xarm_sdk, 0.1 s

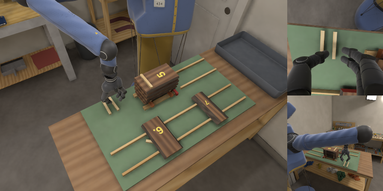R 621 -385 76, 0 -1 -100, -44 90 0, 36, tips 0 -30 176, 15 28 178, -15 28 178. Base. Camera 1326 -326 1032, -59 9 -80, 14 99 1
arm.set_servo_cartesian([621.2, -384.9, 75.8, -179.8, -0.4, -153.7])
arm.set_gripper_position(198)
arm.move_thumb(0.0, -29.6, 176.3)
arm.move_index(15.2, 28.4, 177.9)
arm.move_middle(-15.2, 28.4, 177.7)
base.move(0.0, 0.0, 0.0)

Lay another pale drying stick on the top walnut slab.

arm.set_servo_cartesian([621.7, -385.4, 71.6, -179.8, -0.4, -153.5])
arm.set_gripper_position(187)
arm.move_thumb(0.0, -27.6, 176.3)
arm.move_index(15.2, 25.9, 177.9)
arm.move_middle(-15.2, 26.5, 177.7)
